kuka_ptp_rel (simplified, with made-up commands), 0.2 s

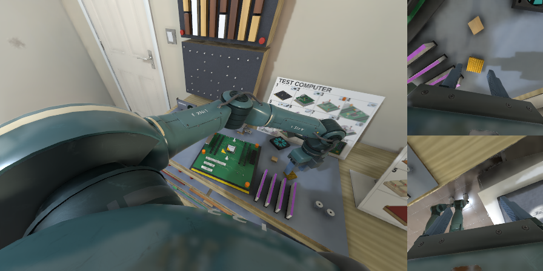R joints 109 83 -103 118 -85 94 -145, 362 -380 216, 0 0 -100, 0 -100 0, 110. L joints 81 4 -99 53 -91 77 -70, 558 17 60, 0 0 -100, 87 -50 0, 58. Torso joints 432. Base. Head 46 44. Camera 86 59 543, 50 51 -70, 72 -69 0

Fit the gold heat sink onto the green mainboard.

L: PTP_REL {A1 -0.91, A2 -0.43, A3 -0.28, A4 -1.02, A5 -0.34, A6 -0.78, A7 -0.44}
